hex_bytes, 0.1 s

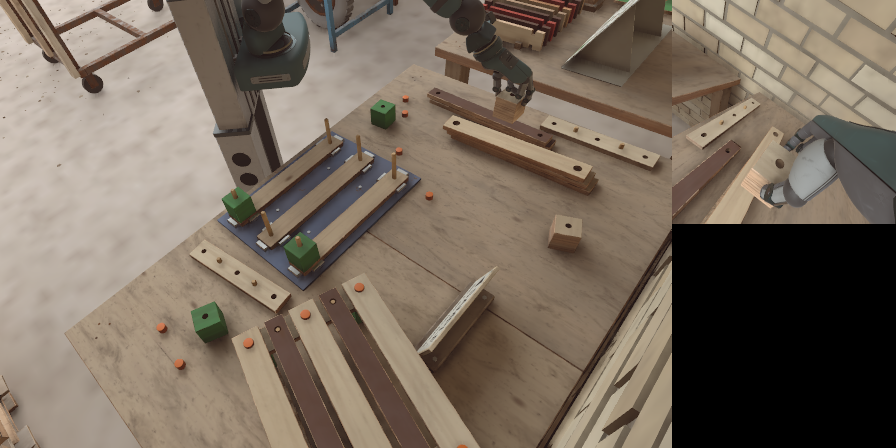R 352 689 919, 14 98 15, 75 0 -66, 33, tips 15 14 124, 15 79 125, 6 45 63. Base. Camera 1738, -9 77 63, 99 12 0

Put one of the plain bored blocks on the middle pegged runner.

800800800800800800D02800800800800800800800800800687800806
